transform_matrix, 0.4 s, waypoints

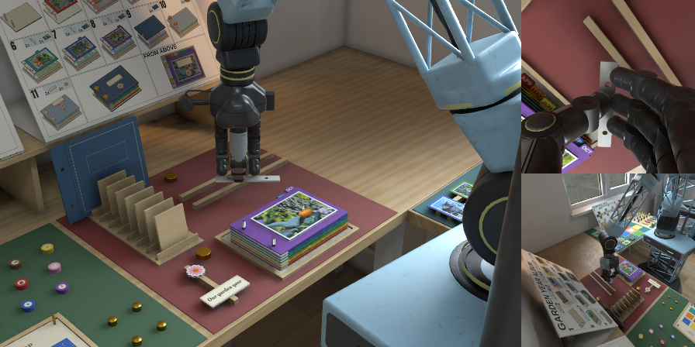R 616 30 70, 1 0 -100, 81 -59 1, 0, tips 0 -9 176, 30 10 178, 0 11 178, -30 10 178. Camera -335 735 747, 68 -54 -50, -62 -78 0
matrix: 0.590 0.808 0.010 0.616 0.808 -0.590 0.004 0.030 0.009 0.006 -1.000 0.070; gripper: 0.000; thumb: 0.000 -0.009 0.176; index: 0.030 0.010 0.178; middle: 0.000 0.011 0.178; ring: -0.030 0.010 0.178

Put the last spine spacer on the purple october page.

matrix: 0.888 0.460 0.003 0.536 0.460 -0.888 0.004 0.063 0.004 -0.003 -1.000 0.086; thumb: 0.000 0.001 0.172; index: 0.030 0.006 0.176; middle: 0.000 0.006 0.176; ring: -0.030 0.005 0.176
